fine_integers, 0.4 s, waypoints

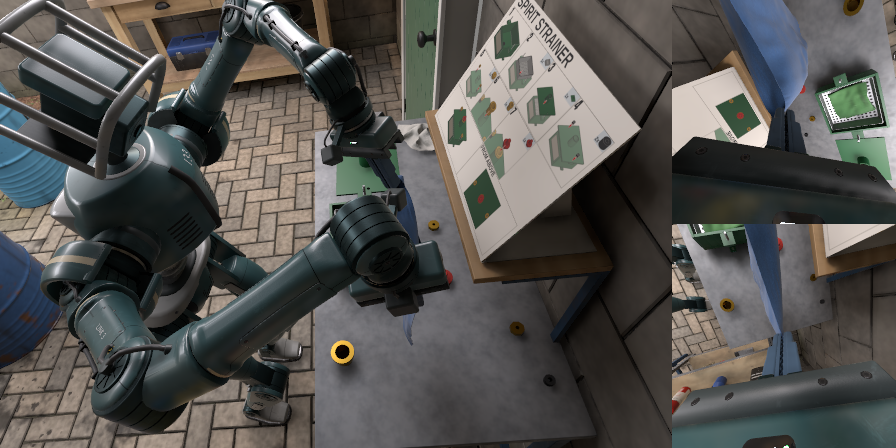R 575 -225 418, 21 20 -96, 96 15 25, 2. L 532 0 424, 40 -10 -91, -77 50 -39, 2. Base. Camera 571 -500 928, -19 61 -77, 98 13 -13
57452,-22457,41793,19715,23563,4564,175,53238,28,42374,-13684,24480,-4117,183,0,0,0

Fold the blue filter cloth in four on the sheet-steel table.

60426,-26186,35437,19639,23527,4421,0,56012,-3568,35135,-13725,24442,-4192,0,0,1,0
